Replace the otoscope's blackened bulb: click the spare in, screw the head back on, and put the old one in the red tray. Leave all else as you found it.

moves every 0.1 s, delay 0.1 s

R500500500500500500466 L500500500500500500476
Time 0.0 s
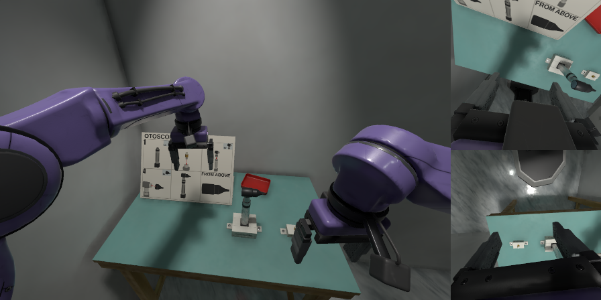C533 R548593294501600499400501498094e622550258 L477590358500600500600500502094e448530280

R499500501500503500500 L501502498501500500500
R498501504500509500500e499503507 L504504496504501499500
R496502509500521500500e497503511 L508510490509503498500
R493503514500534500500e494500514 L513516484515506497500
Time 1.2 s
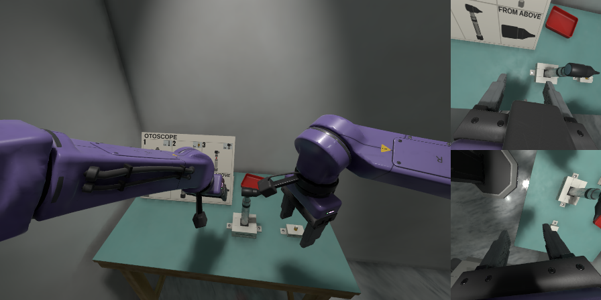C533 R540595310500600499475501597060e614546270 L492608345514585551598495482070e451517254

R493503514500532500500 L517516493512506496500e508501499
R495501510501524500500e493495503 L514513495509504497500e511502500
R497501507501519500500 L512511496507503498500e512503500
R497501507501517500500 L509512495505503499500e506503505
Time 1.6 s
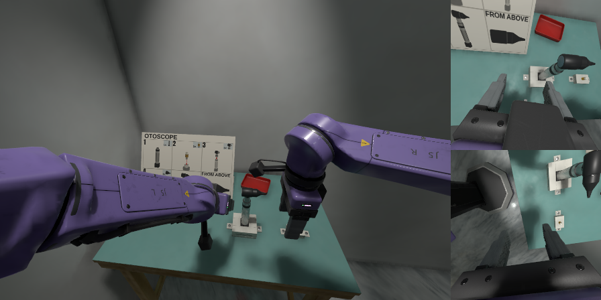C533 R538597315500600499513501599060e611545273 L497613343520576562597495475070e454517253

R497501507500517500500 L509512496505503499500e497503512
R496502508500517500500 L510512497506503499500e485504522
R496502508500518500500 L511510499507503498500e475506530
R494502513500529501500 L519518500512504497500e467517551
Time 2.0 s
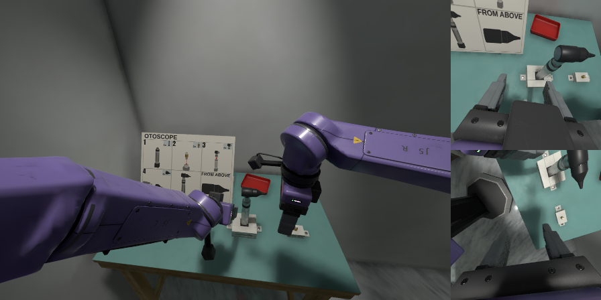C533 R536597317500600500532500595060e609544274 L500618341522572565596496472070e454518256

R491503519500546501500 L528528500518506496500e469534572
R487505525500560500500 L535535501522508494500e479550580
R486506529500567500500 L536534503522508494500e487558575
R486506530500569500500 L529527503518507494500e493554557
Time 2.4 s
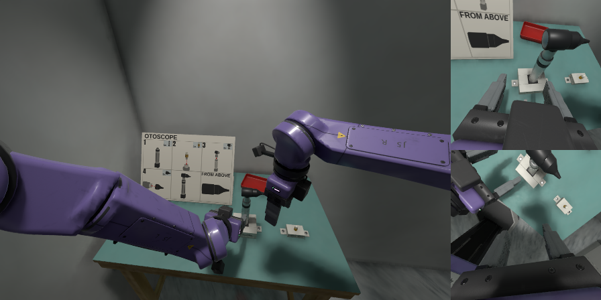C533 R533598323500600500575500566060e605543277 L509627342529558576594499465070e445527276

R486505529500570501500 L521518502513505496500e496543539
R486505528500571501500 L512510500e498527522
R486505528500571500500
R486506528500570500500
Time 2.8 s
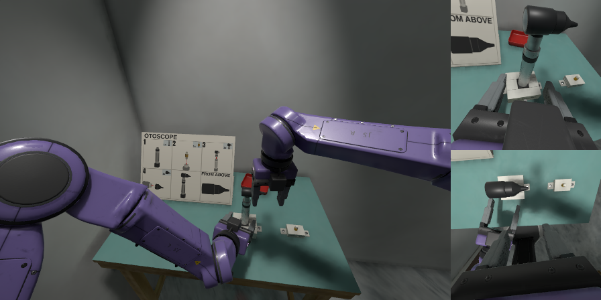C533 R529600333500600499600500492060e598543283 L515633342536546581592500460070e444541291

R486506529500570500500
R486506529500570500500
R486505529500570500500
R487505527501566500500
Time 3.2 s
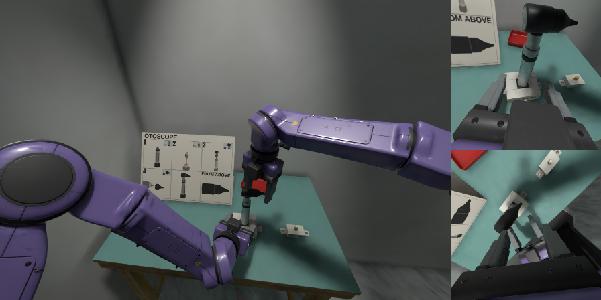C533 R524602343500600499563499423060e590543289 L516633342536545581592500460070e444542292

R488505524501561500500
R490504519501548501500
R493503514500535501500 L500500500
R496501508500520501500
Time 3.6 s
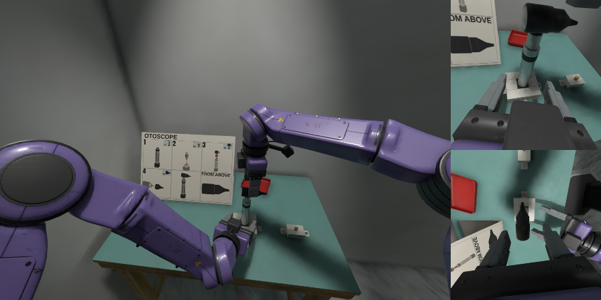C533 R520604350500600500503500400060e583544293 L516633342536546581592500460070e444542292

R499500504500510500500
hold
R500500500
hold
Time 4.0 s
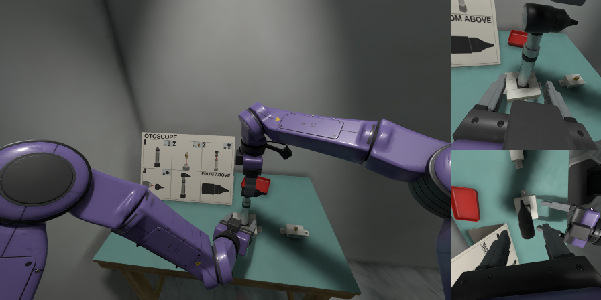C533 R520604352500600500490500401060e581545294 L516633342536546581592500460070e444542292

hold
R500505500500500500486 L502502504500500500478e498505504
R499511500 L503504508e496511508
R499519499500499500500 L506509516e496519513
R499524499 L509513523e500522514
R499524499 L511516527e505523514
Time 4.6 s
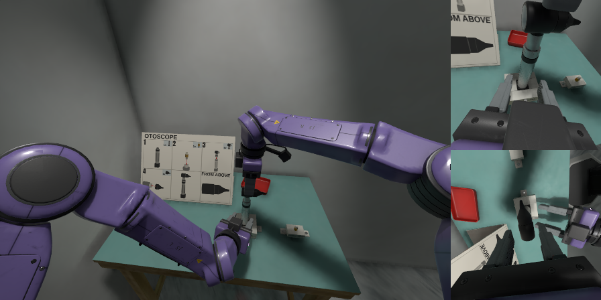C533 R519607352500600500490500401046e581546295 L516634345536546582592500460048e443545294

R499520500 L512516528
R499513500 L510513523
L507509517
hold
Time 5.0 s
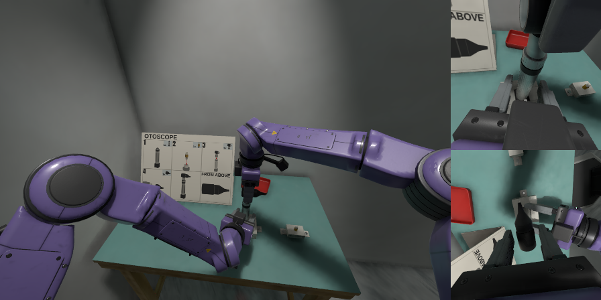C533 R519614351500600500491500400046e582549296 L520640353536546581592500460048e445553298

L501502504
L500500501
R500500499500499500460 L500500500500500500460
R500500500500499500460 L500500500500500500460
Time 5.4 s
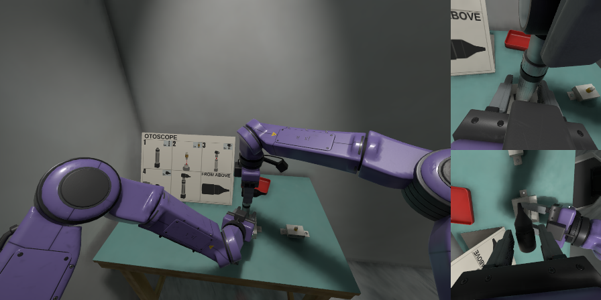C533 R519614352500600500491500400046e582549296 L521641356536546581591500460048e446554299

R500500500500500500468 L500500500500500500460
L500500500500500500490
L500500500500500500490
L500500500500500500490
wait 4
R500499500501486500500
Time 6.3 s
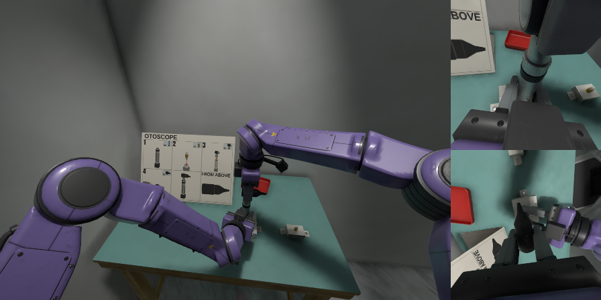C533 R519615352500600500491500400029e582549296 L521641356536546581591500460030e446554299

R500499500501471500500
R500499500501451500500
R500499500501437500500
R500499500501428499500
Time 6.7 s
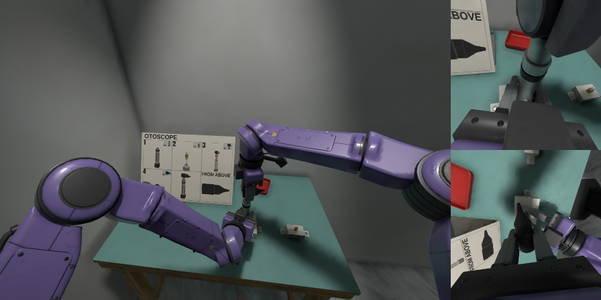C533 R519614351500600500526500403029e582549296 L521641356535546582592500460030e446554299

R500499500501425499500
R500499500501424499500
R500499500501424500500
R500499500501423500500
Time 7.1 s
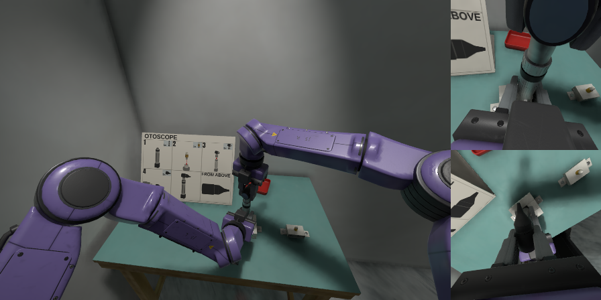C533 R519614351500600500590500456029e582550297 L521641356536545582591500460030e446554299

R500499500501423500500
R500499500501423500500
R500499500501423500500
R500499501501423500500
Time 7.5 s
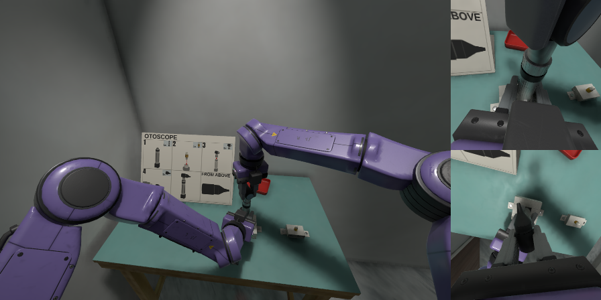C533 R519614351500600499591500541029e583551297 L521641356536545582591500460030e446554299

R500499501501423500500
R500499501501423500500
R500499500502423500500
R500499500502424500500
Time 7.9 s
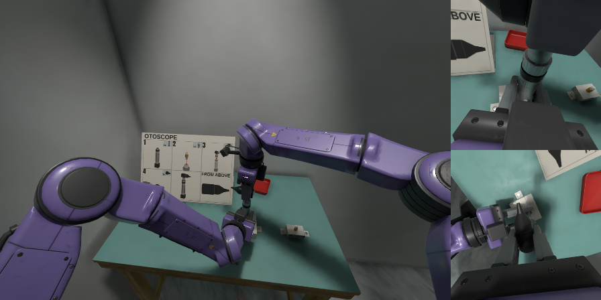C533 R519614351500600499527501596029e582551297 L521641356536546581591500460030e446554299

R500499500501424500500
R500499501501423500500
R500499501501423500500
R500499501501423500500
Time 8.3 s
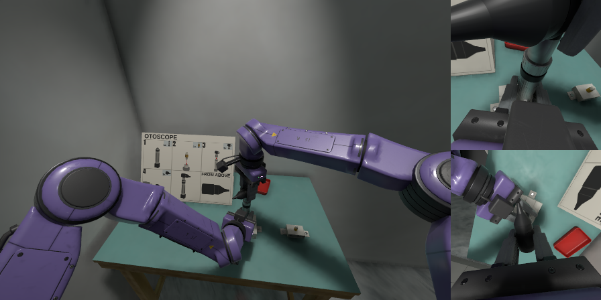C533 R519614351501600500443501582029e583551297 L521641356536546581591500460030e446554299

R500499500501425500500
R500499500501434500500
R500499500501447500535
R500499500500466500500
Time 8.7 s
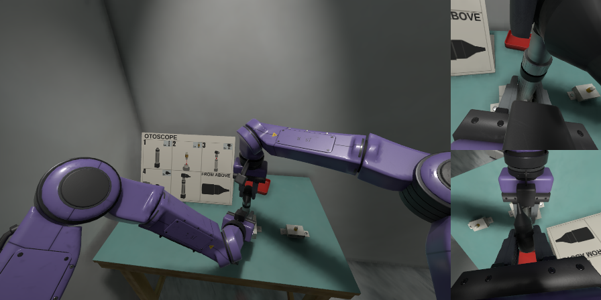C533 R519614351500600500401500515033e583551297 L521641356536546581591500460030e446554299

R500500500500483500500
hold
R500499500500501500500
R500491500500513500500
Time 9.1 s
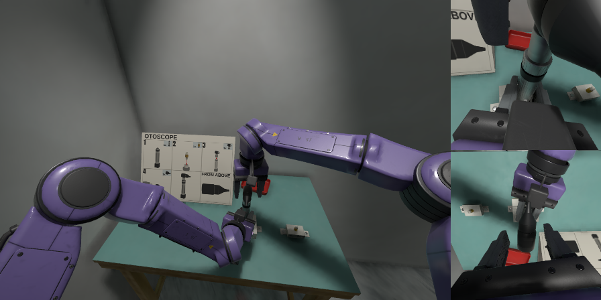C533 R519614352500600500400500493064e583551297 L521641356536546581591500460030e446554299

R500483500500527500500
R499477500500546501500
R500477500500561501500
R500483500500571501500e496490495
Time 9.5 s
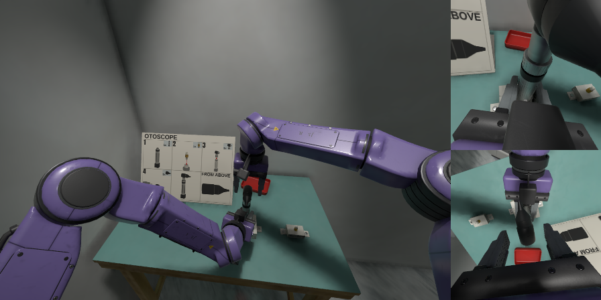C533 R519609352500600500404500527064e583550296 L521641356536546581592500460030e446554299

R500492500499576500500
R500497500499577501500
R500499500499578501500
R500500500500578501500
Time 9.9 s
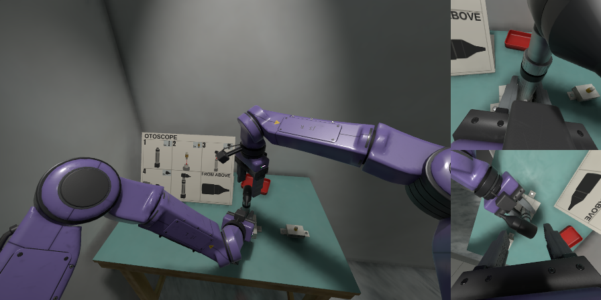C533 R519605352500600500457500590064e582547295 L521641356536546581592500460030e446554299

R500500500500578500500
R500500500500578500500
R500500500500578500500
R500500500500578501500
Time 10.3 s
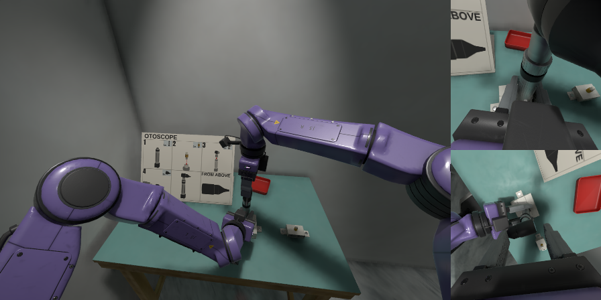C533 R519605352500600500544500590064e582547295 L521641356536546581592500460030e446554299

R500500500500578501500
R500500500500579501500
R500500500499579501500
R500500500499578501500e497496498
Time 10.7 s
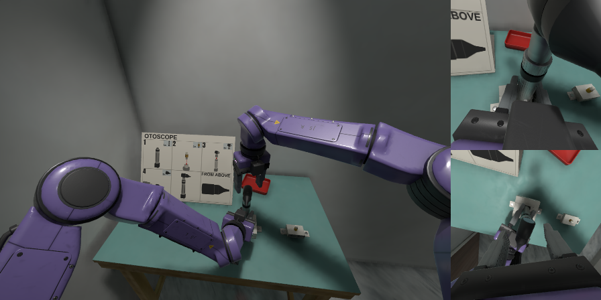C533 R519605352500600500598500522064e582547295 L521641356536546581592500460030e446554299

R500500500499578501500
R500500500500578500500
R500500499500578500500
R500500500500578500500
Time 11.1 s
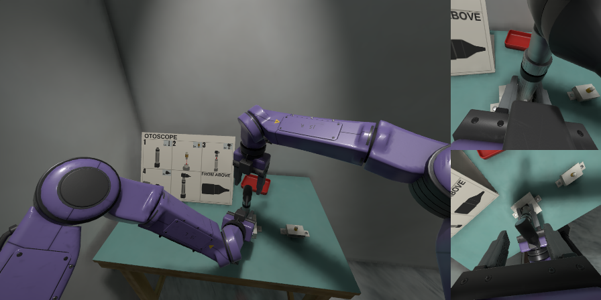C533 R519605352500600500578500438064e581545294 L521641356536546581592500460030e446554299

R500500500499578501500
R500500500499578501500
R500500500499578501500
R500499500500579501500
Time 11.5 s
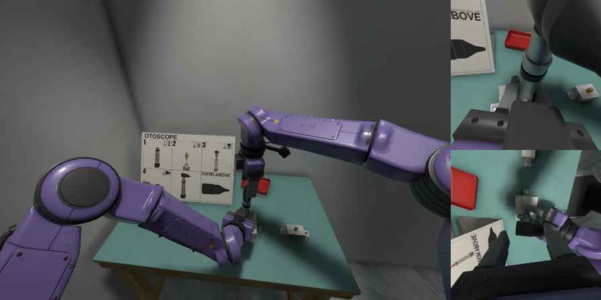C533 R519605351500600500501500400064e581545294 L521641356536546581592500460030e446554299

R500500500500575500500
R500502500500559500500
R500505500499539500500
R500506500499524501500
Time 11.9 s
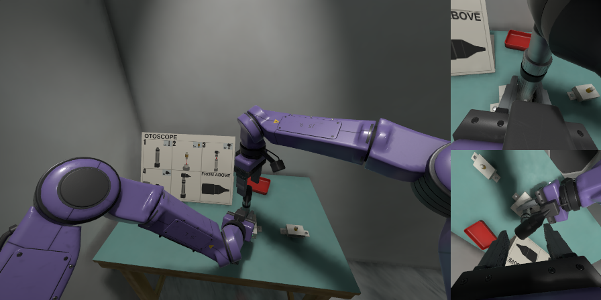C533 R519606352500600501429501429064e580544293 L521641356536546581592500460030e446554299

R500507500500518501500
R500506500500516500500
R497508497499514500500e486485492
R498508497499514500500e464463478
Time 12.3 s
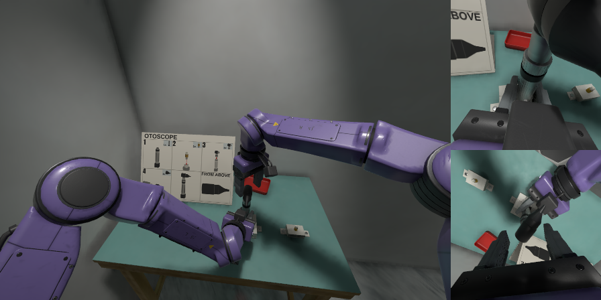C533 R519608352500600500415500447064e580544294 L521641356536546581592500460030e446554299

R499506500500515500500e455458472
R502504502501517500500e454464473
R502506502501520500500e447473473
R502512500500529500500e427479469
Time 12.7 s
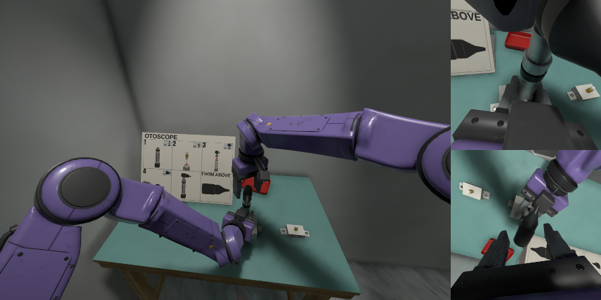C533 R519610351500600499408500462064e568533287 L521641356536545581591500460030e446554299

R501512502500532500488e423488471
R500507503501524501500e444496479
R500501503501513501500
R501500501
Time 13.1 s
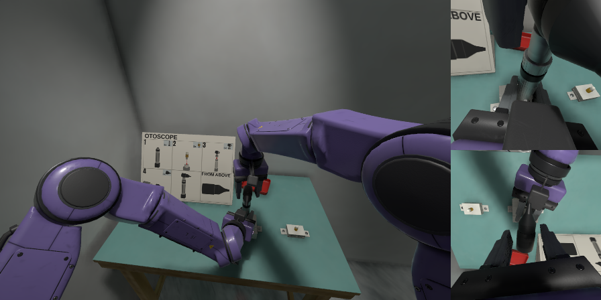C533 R519614352500600500400500491052e547528278 L522641356536545581591500460030e446554299

R502500500500501500460
R500500500500500500460
R499500500500500500490
R499500500500500500490
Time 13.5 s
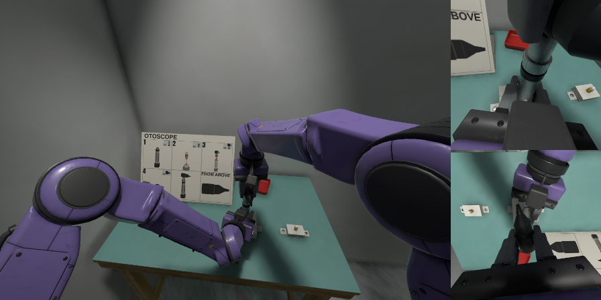C533 R519614352500600500400500493029e544528277 L521641356536546581591500460030e446554299

R500500500500500500490
R500500500500500500490
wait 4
R500501500500486500500e515499505
R499501500501471500500e530499511
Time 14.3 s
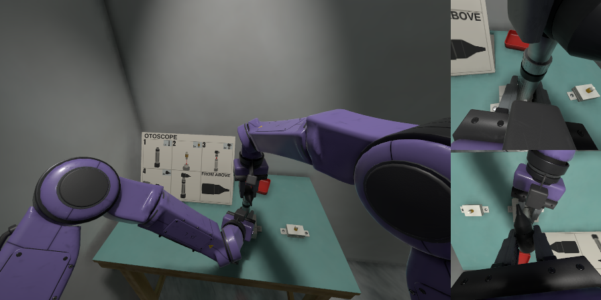C533 R519614352500600500400500493029e544528277 L521641356536546581591500460030e446554299

R500500500501451500500
R500500500500437500500
R500500500500427500500e538508516
R500500500500424500500
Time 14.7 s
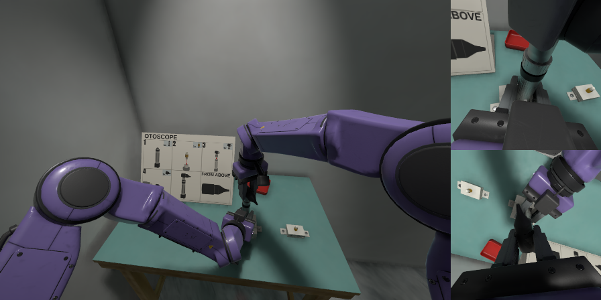C533 R519614351501600500413501450029e553528280 L521641356536545582592500460030e445554299

R500500500500423500500
R500500500500422500500
R500500500500422500500
R499500500500422500500
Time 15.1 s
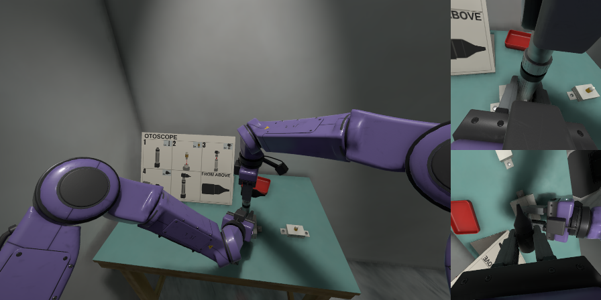C533 R519614351500600500483500401029e564532285 L521641356536545581592500460030e445554299

R500500500500422500500e515509508
R500500500500422500500
R500500500501422500500
R500500500501423500500
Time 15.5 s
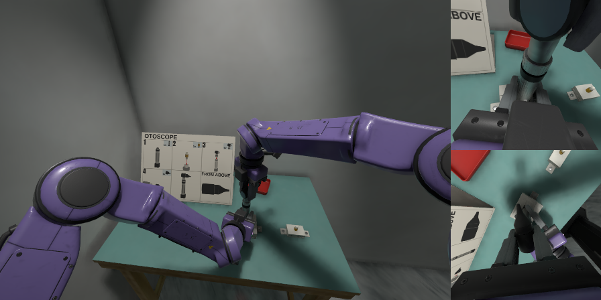C533 R519614352500600500566500425029e570535288 L521641356536545582592500460030e446554299

R500500500501423500500
R500500500501422500500e510508505
R500500500501422500500
R500500500501422500500
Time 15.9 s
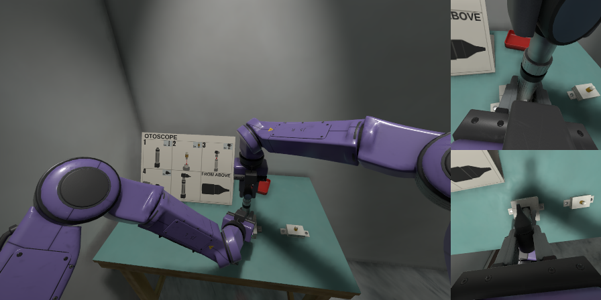C533 R519614351500600500600500504029e574538290 L521641356536545581591500459030e446554299

R500500500501422500500
R501500501501422500500
R501500501501422500500e507506503
R501500501501422500500
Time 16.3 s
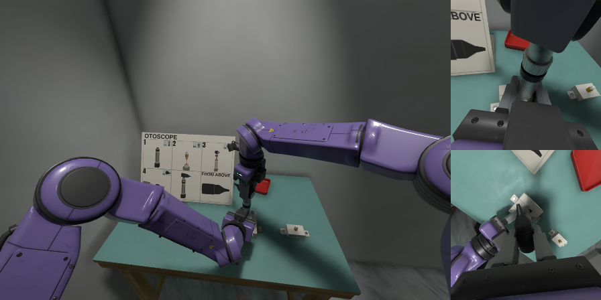C533 R519613351500600500560500580029e576541292 L521641356536546581591501459030e446554299

R500500501501422500500
R500500500501422500500
R500500500501422499500
R500500500501422499500
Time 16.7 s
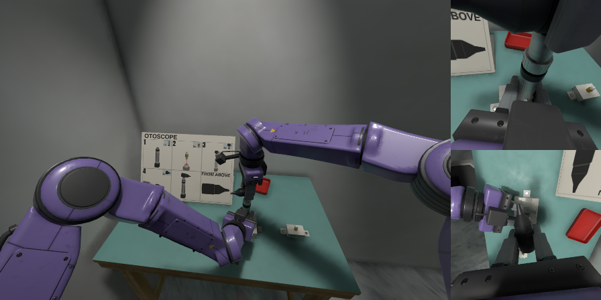C533 R519613351500600500475500597029e578543293 L521641356536546581591500459030e446554299

R500500501501422500500e503503502
R501500501501424500500
R500500501501433500500
R500500501501446500535
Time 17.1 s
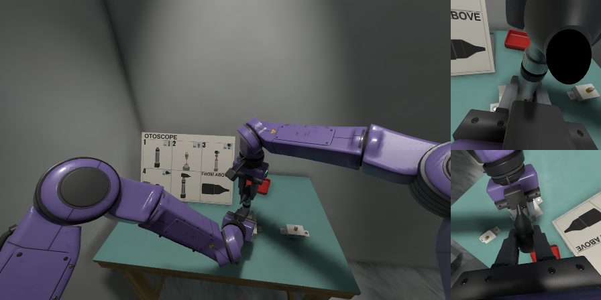C533 R519613351500600500409500542029e579545294 L521641356536546581591500460030e446554299

R500500501501466500500
R500500501501483500500
hold
R499499500500500500500
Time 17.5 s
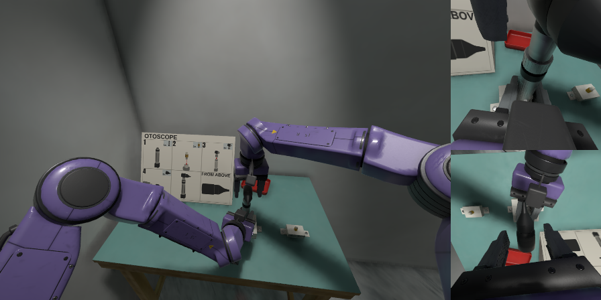C533 R519614352500600500400500495064e580545294 L521641356536546581591500460030e446554299

R499491500500512500500
R499483500500527500500
R500477499500546500500
R500477499499561500500
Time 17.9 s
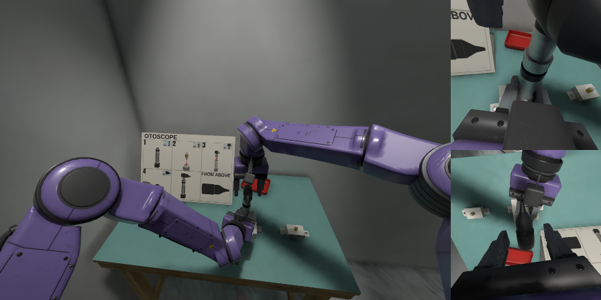C533 R519611352500600500400500505064e580544294 L521641356536546581591500460030e446554299

R500484500499571501500e494489493
R500491500499576501500e494490494
R500497500500578501500
R500499500500578500500
